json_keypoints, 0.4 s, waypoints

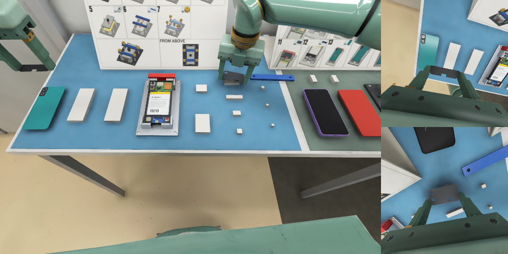R 577 -184 856, 0 0 -100, -37 -93 0, 68. L 538 313 983, 0 0 -100, -9 -100 0, 67. Base. Camera 177 -7 1257, 51 -5 -86, -11 -99 0
{"right": {"points": [578.0, -184.1, 976.0, 593.7, -143.2, 855.9, 561.2, -224.8, 856.0]}, "left": {"points": [538.3, 312.7, 1103.3, 534.8, 269.2, 983.3, 542.2, 356.0, 983.2]}, "base": [0.0, 0.0, 0.000]}

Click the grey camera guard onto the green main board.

{"right": {"points": [572.8, -123.5, 1005.9, 584.8, -83.9, 885.9, 559.7, -163.0, 885.9]}, "left": {"points": [537.9, 313.0, 1103.4, 534.6, 271.4, 983.5, 541.7, 354.4, 983.4]}, "base": [0.1, 0.0, 0.000]}
